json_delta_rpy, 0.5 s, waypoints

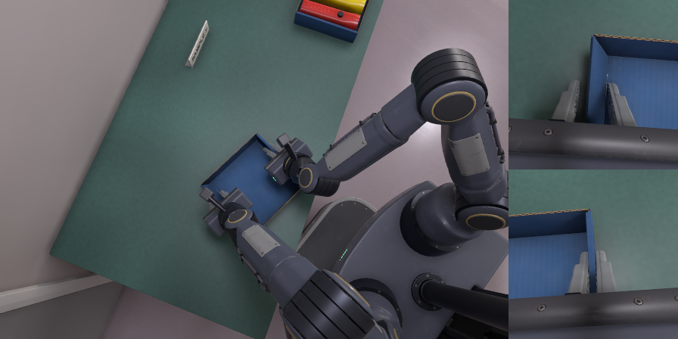R 501 -28 24, 66 -9 -75, -11 -99 2, 6. L 520 164 20, 51 -6 -86, -12 -99 0, 33. Base. Camera 375 175 972, 13 -14 -98, -77 -64 -1

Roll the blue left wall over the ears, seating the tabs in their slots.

{"right": {"position": {"x": 1.7, "y": 1.7, "z": 2.5}, "rotation": {"roll": 0.8, "pitch": -1.0, "yaw": -0.2}, "grip": 0.34}, "left": {"position": {"x": 0.9, "y": 3.2, "z": -0.6}, "rotation": {"roll": 0.1, "pitch": 0.0, "yaw": 0.1}, "grip": 0.00}, "base": {"forward": 0.1, "left": 0.1, "turn_left": 0.0}}
